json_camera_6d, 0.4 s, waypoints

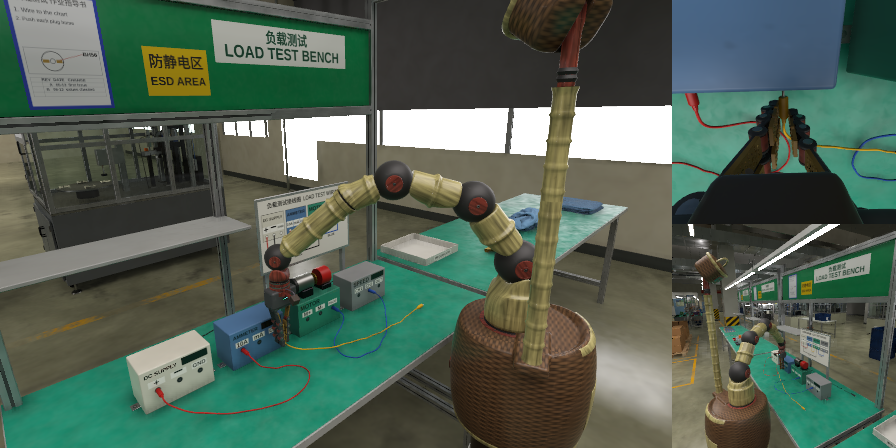R -171 366 1276, 2 96 29, 73 -21 65, 11. Base. Camera 785, -3 -96 -29
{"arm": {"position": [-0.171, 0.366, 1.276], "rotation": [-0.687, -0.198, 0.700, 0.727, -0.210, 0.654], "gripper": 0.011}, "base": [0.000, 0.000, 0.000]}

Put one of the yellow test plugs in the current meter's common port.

{"arm": {"position": [-0.181, 0.362, 1.288], "rotation": [-0.692, -0.198, 0.695, 0.722, -0.211, 0.659], "gripper": 0.000}, "base": [0.000, 0.000, 0.000]}
